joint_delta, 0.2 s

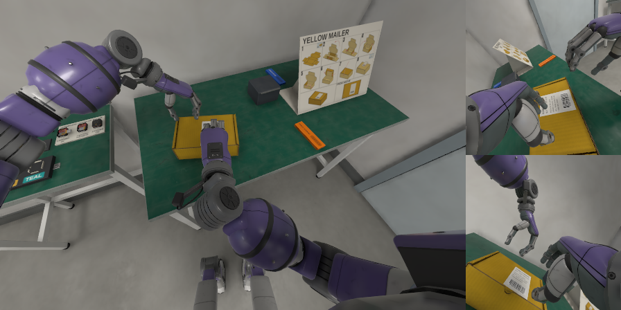R joints 27 8 -58 128 -55 -74 51, 419 36 948, 64 1 -77, 76 1 64, 52, tips 14 12 124, 21 81 126, 4 78 125, -12 80 122. L joints 90 38 -65 78 96 -74 -40, 543 127 933, -14 3 -99, -27 96 7, 47, tips 14 -15 124, 23 -78 128, 3 -76 126, -13 -78 122. Torso joints 447. Base. Head -4 59. Camera 147 -5 1316, 52 -4 -86, -7 -100 0

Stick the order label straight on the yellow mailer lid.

R491493485531487476474500t501501500i500500500m500501500r500501500 L499571518563530475503506t500503500i498498498m500495500r500498500 B500500500
